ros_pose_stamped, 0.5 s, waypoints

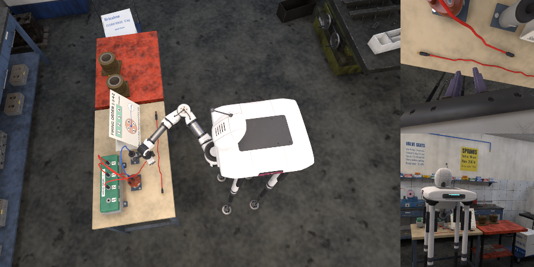R 684 -97 174, -2 1 -100, 44 -90 -2, 26. Base. Camera 352 579 2018, -2 -42 -91, -99 12 -3
pose: {position: {x: 0.6844, y: -0.0971, z: 0.1743}, orientation: {x: -0.974, y: -0.227, z: 0.011, w: 0.007}}
gripper: {position: 0.0263}
base: {forward: 0.0000, left: 0.0000, turn_left: 0.000}

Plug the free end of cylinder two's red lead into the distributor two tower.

pose: {position: {x: 0.7089, y: -0.1758, z: 0.1408}, orientation: {x: -0.872, y: -0.456, z: 0.161, w: -0.073}}
gripper: {position: 0.0264}
base: {forward: 0.0001, left: 0.0000, turn_left: 0.000}
